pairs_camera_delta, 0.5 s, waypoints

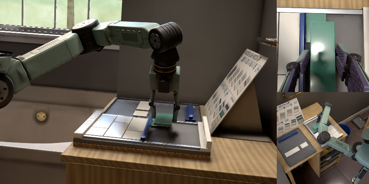R 78 62 1143, 3 84 54, 99 4 -12, 51. Base. Camera 360, 7 -98 -19

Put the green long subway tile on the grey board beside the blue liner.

position x=-5 y=+18 z=-43 rotation rx=-0.6 ry=-0.1 rz=+0.0 grip=-8 | base forward=+0 left=+0 turn_left=+0.0
